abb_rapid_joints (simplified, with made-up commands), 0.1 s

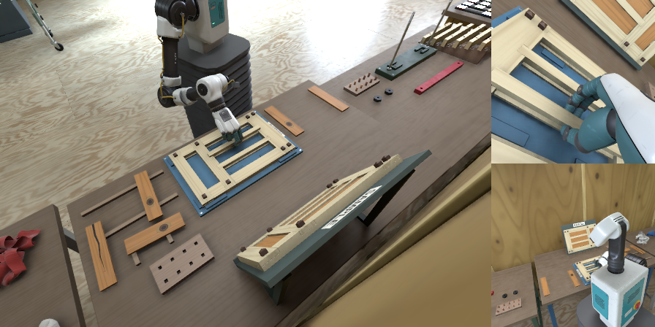R joints 0 24 127 7 -86 28, 423 -327 860, 5 -1 -100, 96 -28 5, 15, tips 15 33 124, 24 62 125, 6 62 124, -10 43 56, -22 42 51. Torso joints 317. Base. Camera 913 -788 1560, -43 44 -79, 77 63 -6
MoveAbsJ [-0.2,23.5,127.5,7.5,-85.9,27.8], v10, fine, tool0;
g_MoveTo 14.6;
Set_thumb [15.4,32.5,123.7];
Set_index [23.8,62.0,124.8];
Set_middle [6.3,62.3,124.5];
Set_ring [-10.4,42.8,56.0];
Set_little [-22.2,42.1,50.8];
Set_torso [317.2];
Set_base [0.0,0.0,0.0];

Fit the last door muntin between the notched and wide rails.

MoveAbsJ [0.2,23.5,126.7,7.6,-85.6,27.7], v40, fine, tool0;
g_MoveTo 0.3;
Set_thumb [17.9,50.1,117.8];
Set_index [22.6,55.3,122.2];
Set_middle [5.7,53.1,120.8];
Set_ring [-10.7,42.3,55.8];
Set_little [-21.8,42.1,50.6];
